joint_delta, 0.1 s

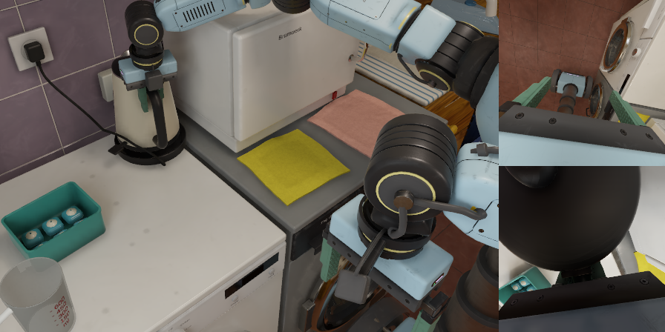R joints -40 109 11 58 111 -71 -101, 353 -731 168, -3 -14 -99, -97 24 0, 24. L joints 109 1 -91 62 108 -98 63, 486 -37 326, 0 0 -100, 0 -100 0, 110. Torso joints 331. Camera 792 105 812, -49 -56 -67, -76 66 1

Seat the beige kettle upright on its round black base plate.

R520502488516480499517477 L500504500506500501502500
